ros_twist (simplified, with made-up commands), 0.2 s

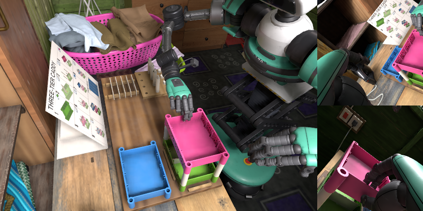R 531 52 184, 10 49 -87, 16 85 50, 13, tips 15 33 124, 24 61 126, 6 61 125, -10 41 61, -22 40 55. L 519 364 360, 17 -18 -97, -67 70 -25, 96, tips 15 12 123, 21 -106 124, 4 -106 125, -12 -107 122, -28 -104 102. Base. Camera 863 449 752, -34 -61 -72, -89 45 4

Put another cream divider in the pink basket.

right_twist: {linear: {x: 0.000, y: 0.000, z: 0.128}, angular: {x: 0.00, y: 0.00, z: 0.00}}
right_gripper: {position: 0.013}
right_thumb: {thumb_x: 0.000, thumb_y: 0.000, thumb_z: 0.000}
right_index: {index_x: 0.000, index_y: 0.000, index_z: 0.000}
right_middle: {middle_x: 0.000, middle_y: 0.000, middle_z: 0.000}
right_ring: {ring_x: 0.000, ring_y: 0.000, ring_z: 0.006}
right_little: {little_x: 0.000, little_y: 0.000, little_z: 0.000}
left_twist: {linear: {x: 0.000, y: 0.000, z: 0.000}, angular: {x: 0.00, y: 0.00, z: 0.00}}
left_gripper: {position: 0.096}
left_thumb: {thumb_x: 0.000, thumb_y: 0.000, thumb_z: 0.000}
left_index: {index_x: 0.000, index_y: 0.000, index_z: 0.000}
left_middle: {middle_x: 0.000, middle_y: 0.000, middle_z: 0.000}
left_ring: {ring_x: 0.000, ring_y: 0.000, ring_z: 0.000}
left_little: {little_x: 0.000, little_y: 0.000, little_z: 0.000}
cmd_vel: {linear: {x: 0.000, y: 0.000}, angular: {z: 0.00}}
